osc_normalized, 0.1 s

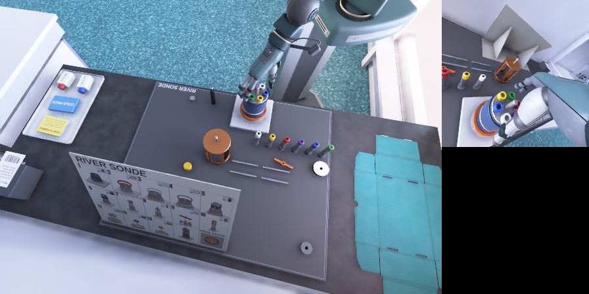R 240 -398 172, 2 0 -100, 35 -94 1, 96, tips 15 -12 123, 24 106 124, 6 107 125. Base. Camera 621 -610 732, -35 7 -93, 25 97 -2

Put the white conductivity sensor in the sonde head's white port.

[0.000, 0.000, 0.025, 0.000, 0.000, 0.000, -1.00, 0.000, 0.036, 0.006, 0.000, -0.044, 0.002, 0.000, -0.040, 0.000, 0.000, 0.000, 0.000]
